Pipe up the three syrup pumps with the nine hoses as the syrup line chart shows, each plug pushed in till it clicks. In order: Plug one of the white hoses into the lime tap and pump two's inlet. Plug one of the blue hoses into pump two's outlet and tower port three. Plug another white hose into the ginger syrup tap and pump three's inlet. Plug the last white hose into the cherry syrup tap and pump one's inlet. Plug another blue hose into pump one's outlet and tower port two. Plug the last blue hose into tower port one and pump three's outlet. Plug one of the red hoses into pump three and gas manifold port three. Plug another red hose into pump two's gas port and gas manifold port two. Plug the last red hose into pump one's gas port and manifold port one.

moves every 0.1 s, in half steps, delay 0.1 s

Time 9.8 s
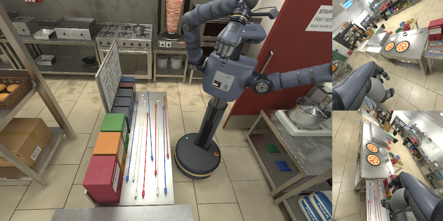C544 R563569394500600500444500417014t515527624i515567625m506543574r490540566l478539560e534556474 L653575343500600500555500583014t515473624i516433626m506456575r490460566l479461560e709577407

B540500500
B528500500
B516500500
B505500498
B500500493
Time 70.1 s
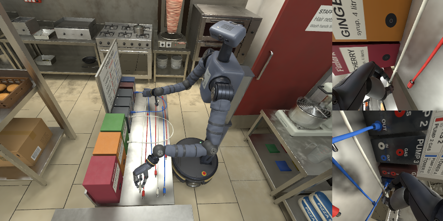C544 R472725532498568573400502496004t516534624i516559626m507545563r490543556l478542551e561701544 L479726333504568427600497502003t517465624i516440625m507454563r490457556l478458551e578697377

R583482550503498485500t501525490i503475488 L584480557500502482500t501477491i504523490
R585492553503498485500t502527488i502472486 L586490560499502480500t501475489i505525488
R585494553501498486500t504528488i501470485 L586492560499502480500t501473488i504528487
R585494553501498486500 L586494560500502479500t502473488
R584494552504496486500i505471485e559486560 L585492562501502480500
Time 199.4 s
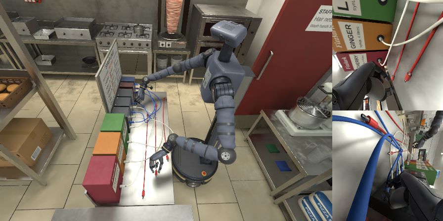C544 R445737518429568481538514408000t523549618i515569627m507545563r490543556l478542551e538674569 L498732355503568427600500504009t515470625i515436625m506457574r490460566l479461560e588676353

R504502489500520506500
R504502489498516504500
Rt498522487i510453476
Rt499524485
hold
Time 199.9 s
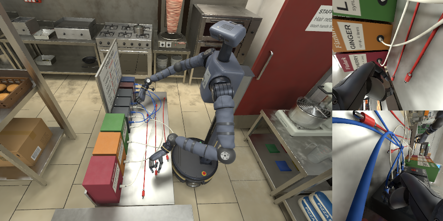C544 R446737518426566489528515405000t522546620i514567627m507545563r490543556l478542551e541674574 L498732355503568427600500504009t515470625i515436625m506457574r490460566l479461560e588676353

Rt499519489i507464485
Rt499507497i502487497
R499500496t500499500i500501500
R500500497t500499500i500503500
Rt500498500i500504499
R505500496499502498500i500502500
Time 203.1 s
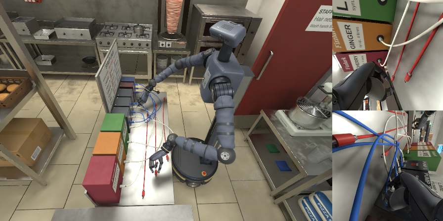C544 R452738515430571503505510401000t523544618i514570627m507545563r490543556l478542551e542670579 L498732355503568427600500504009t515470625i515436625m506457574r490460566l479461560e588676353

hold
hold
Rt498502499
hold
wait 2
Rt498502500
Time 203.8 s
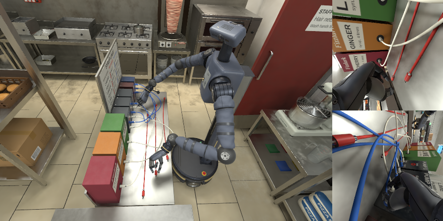C544 R452738515430571503506510401000t523544618i514570627m507545563r490543556l478542551e542670579 L498732355503568427600500504009t515470625i515436625m506457574r490460566l479461560e588676353

hold
hold
Rt498501500
Rt497501500
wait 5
Rt497500499
hold
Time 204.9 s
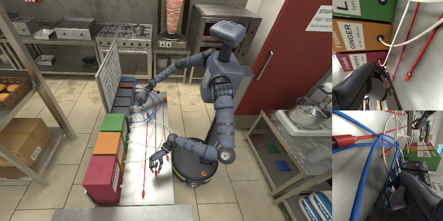C544 R452738515430571503506510401000t522543619i514570627m507545563r490543556l478542551e542670579 L498732355503568427600500504009t515470625i515436625m506457574r490460566l479461560e588676353

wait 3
Rt498501500
hold
Rt498500501i500501500
R496498501t494488504i500503499m500499505r500498503l501498502
R495496504t491482505i500501499m500498507r500499503l501497503
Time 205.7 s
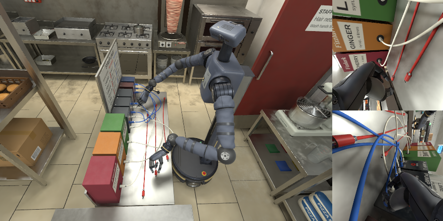C544 R452738515430571503506510401000t522543619i514571627m507545563r490543556l478542551e542670579 L498732355503568427600500504009t515470625i515436625m506457574r490460566l479461560e588676353

Rt489479505i500500499m500498507r500498506l500499504
Rt495488503i500498500m499500506r500499504l500499503
R501500502t501496501m499500502
R503500503t503501500m500500502r500500502l500500502
Rm500500502r500500502l500500502
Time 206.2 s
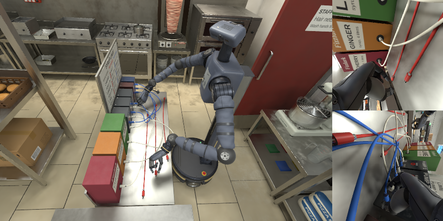C544 R452737515429571503506510401020t514522624i515571626m506543571r490541562l478539556e542669580 L498732355503568427600500504009t515470625i515436625m506457574r490460566l479461560e588676353

R500500500r500500502
Rm500501502r500500502l501500502
Rr500500502
Rt500501500i500496499l501500502
R500500497t500504500i501493499l500500501
R502500493
Rt500504500i500496500
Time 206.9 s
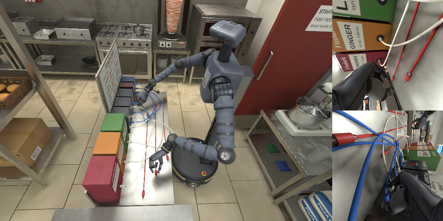C544 R452737515429571503506510401016t515525624i515567625m506544574r490541566l479539559e542670580 L498732355503568427600500504009t515470625i515436625m506457574r490460566l479461560e588676353

R500500497t500504500i500497500
Ri500497500
Rt500504500i500496500
Rt500504500i500496500
Rt500504500i501496500
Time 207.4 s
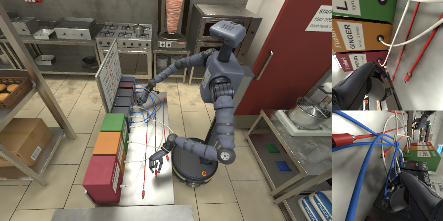C544 R452738515429571503506510401007t515530624i515561625m506544574r490541566l479539559e542670579 L497732355503568427600500504009t515470625i515436625m506457574r490460566l479461560e588676353

Rt500504500i501496500
Rt500499500i501496500
Rt500502499i500498499
Rt500511496i501490496m500500498r500500498l500500499
Rt502520493i503484493m500500497r500500497l501500497
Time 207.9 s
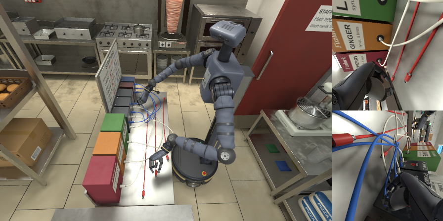C544 R452738515429571503506510401003t515532624i516557626m506544574r490541566l479539559e542670579 L498732355503568427600500504009t515470625i515436625m506457574r490460566l479461560e588676353

Rt502522492i504480491m500500497
Rm500500497r500500497l501501497
Rt501520492m500500497r500500497l501501497
R498500501t501515495i503485494m500500497
R491500505500498500500t501516494i503484493m500500497r500500497l500500498
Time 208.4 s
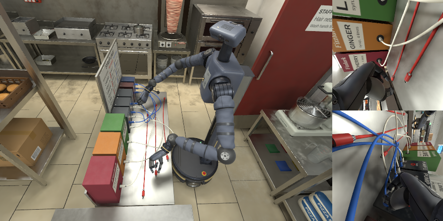C544 R452738515429571503505510401000t516537623i516556625m507544570r490541561l479540555e542670579 L498732355503568427600500504009t515470625i515436625m506457574r490460566l479461560e588676353

R485498507500496500500t501517493i503482492m500500497l500500498
R481496509501496502500t501522491i504477490m500500497r500501497l500500498
R478496508501494502500t502525489i506473487m500500497l500501498
R474496509500494500500t502528486i507470484m500500497
R469496510500494500500t502531483i508466480r499501499
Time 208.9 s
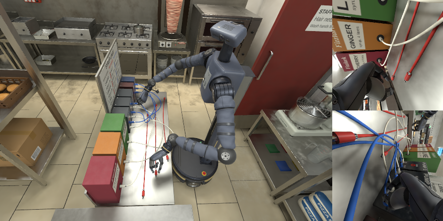C544 R451737515430571501510510401000t518539623i516557625m507544565r490541557l479540552e541670578 L498732355503568427600500504009t515470625i515436625m506457574r490460566l479461560e588676353

R465496512500496503500t502534481i508463477m500501498r499501499l500501499
R464496513500496503500
R461494513i508462477r500501499
R458496512500500506500
R458496512500500506500
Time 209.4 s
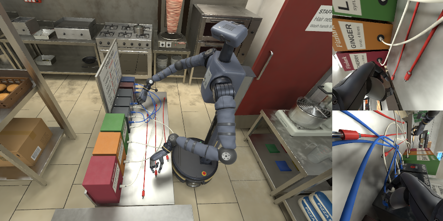C544 R451737516432573496516510402000t521541622i517558625m507545562r490542556l478542551e541671576 L499731355503568427600500504009t515470625i515436625m506457574r490460566l479461560e588676353

R456496514
hold
R461498510501508507500
R474500504501518507500
R482502500501520507500e496484511
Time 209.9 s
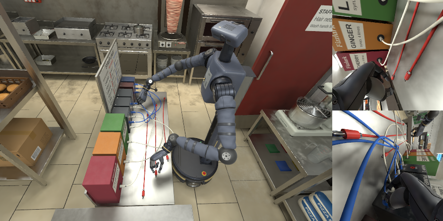C544 R451737516432573495517510402000t521542622i517558625m507545562r490543556l478542551e541672576 L499731355503568427600500504009t515470625i515436625m506457574r490460566l479461560e588676353

R482502500500514506500
hold
hold
R487500503500504503500
R493500504500506503500
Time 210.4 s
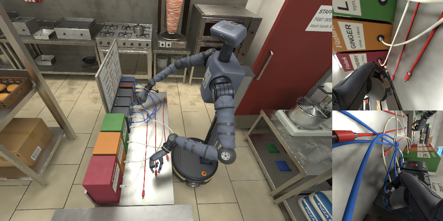C544 R451737515430571501509510401000t520541622i517558625m507545562r490543556l478542551e541669578 L498732355503568427600500504009t515470625i515436625m506457574r490460566l479461560e588676353

R495502507
R497500508
R495500510
hold
R495500510
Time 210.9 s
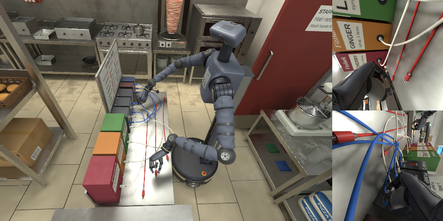C544 R451737516429571502507510401000t519541622i516558625m507545562r490543556l478542551e541669580 L498732355503568427600500504009t515470625i515436625m506457574r490460566l479461560e588676353

L497500503
hold
hold
hold
R495502512500500500500 L501498502
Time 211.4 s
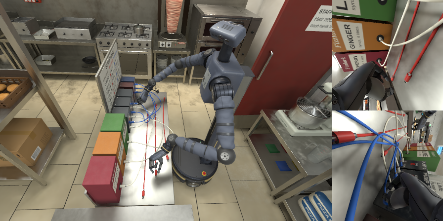C544 R451737516429571502507510401000t518541622i516558625m507545562r490543556l478542551e541669580 L497732355503568427600500504009t515470625i515436625m506457574r490460566l479461560e588676353

R493502514500496500500t502533481i508460476
R495500515501492502500
R495500515501492502500
R495500515
L500500500
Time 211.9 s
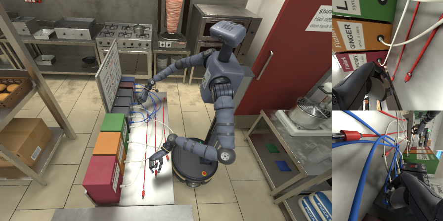C544 R451737517429571498513510401000t518542622i516559626m507545562r490543556l478542551e542670579 L498732355503568427600500504009t515470625i515436625m506457574r490460566l479461560e588676353

hold
hold
hold
R489500512500500500500
R485500513
R479500515501498502500
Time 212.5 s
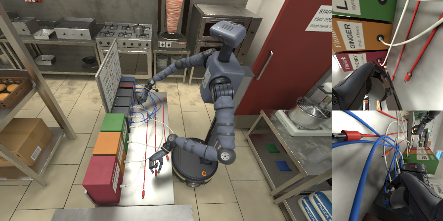C544 R451737517430571497514510401000t518543622i516559626m507545562r490543556l478542551e542670579 L498732355503568427600500504009t515470625i515436625m506457574r490460566l479461560e588676353

R475498517501496502500
R470498518501496502500
R468498517501498502500
R465496517500498503500
R460496518500498503500
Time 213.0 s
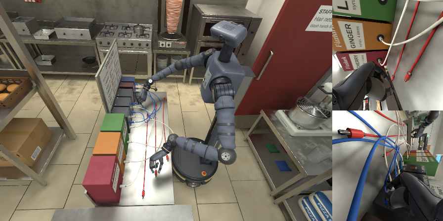C544 R450737517431572493520510402000t518544621i516561626m507545562r490543556l478542551e541671577 L498732355503568427600500504009t515470625i515436625m506457574r490460566l479461560e588676353

R465500517501498502500 L494502502
R463498519501500504500
R463498519501502504500t502528483i508456475
R462498517501502504500
hold
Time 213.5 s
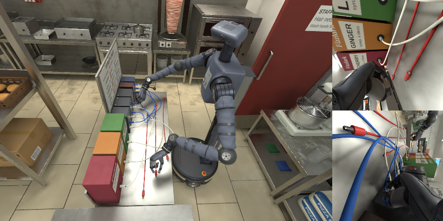C544 R449736518432573489525509404000t519546621i517563626m507545562r490543556l478542551e540672575 L499731355503568427600500504009t515470625i515436625m506457574r490460566l479461560e588676353

R465498514502508506500
R479502510502518506500
R493504504501526507500e507486523
R494504502500520506500
hold
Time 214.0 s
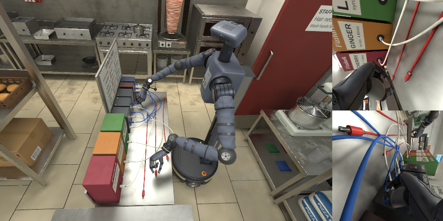C544 R449737518430571495517510402000t518547621i516563626m507545562r490543556l478542551e541670578 L498732355503568427600500504009t515470625i515436625m506457574r490460566l479461560e588676353

hold
hold
R490502506t503523486i508459478m500499501r500500501l500500501 L498498501
R492502507t500506496i504476490m500501503r500498503l501499503 L497496503
R495502507t498486503i500498498m500499509r500499505l501498507 L496496501
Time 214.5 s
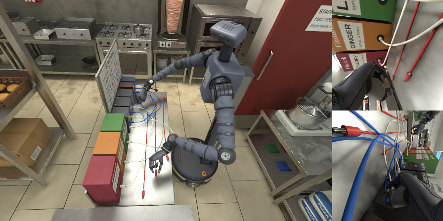C544 R450737517430571497514510402000t517547621i516562626m507545562r490543556l478542551e541670578 L498732355503568427600500504009t515470625i515436625m506457574r490460566l479461560e588676353

R498504510t498480503i498507499m500499507r500499505l500498505 L497494500
R502504509t497478503i497509499m499500506r500499504 L500492500
R507498508t498486502i497507500m499500502r500500502l500500502 L501492502
R520488504t500496501i498504500m500500502r500500502 L499494498499500498500
R535474501i499500500m500500502r500500502 L496496493500500497500
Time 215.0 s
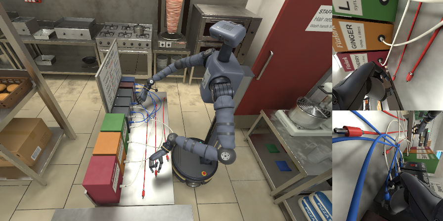C544 R450737518429571498513510401018t515524624i516570625m506545571r490541563l478539557e542669580 L498730355503568427600500504009t515470625i515436625m506457574r490460566l479461560e588675352

R548462504498508501500i500498500m500500502r500500502l500500501 L494494490500500494500
R554458504496518501500t500501500r500500502 L494492490500500494500
R539466503494524502500m500499501 L494492490500500494500
R520476501490530503500r500499501l501499501 L492492488501500492500
R508482501490534503500 L491490484501500489500
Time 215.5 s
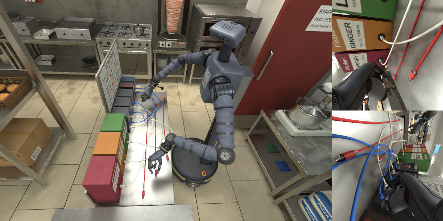C544 R461728520428569504502508400017t515525625i515569625m506544574r490541565l478540559e549663590 L496728352506568427600495504009t515470625i515436625m506457574r490460566l479461560e586673351

R505482503491536505500i500499500 L489490481501500489500
R505480506492536507500 L487488479501500489500
R507480508491536508500 L487488479501500489500
R508480506490536506500 L486488475499500490500
R507480505491536505500 L484488472499500490500
